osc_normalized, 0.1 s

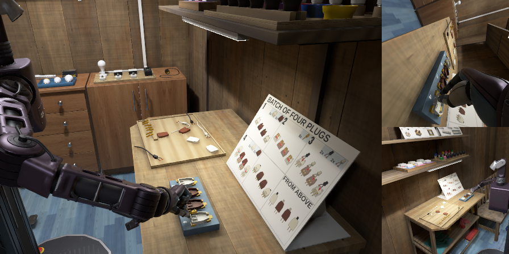R 470 -475 51, 59 -10 -80, 31 94 11, 0, tips 12 33 105, 15 43 105, 5 37 59, -8 34 52, -18 33 47. Base. Camera 270 -1044 587, 33 85 -42, 93 -37 -2

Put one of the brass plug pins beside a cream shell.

[0.000, 0.000, 0.000, 0.043, 0.044, -0.013, 1.00, 0.000, 0.000, 0.000, 0.000, 0.000, 0.000, 0.000, 0.000, 0.000, 0.000, 0.000, 0.000, 0.000, 0.000, 0.000, 0.000, 0.000, 0.000]
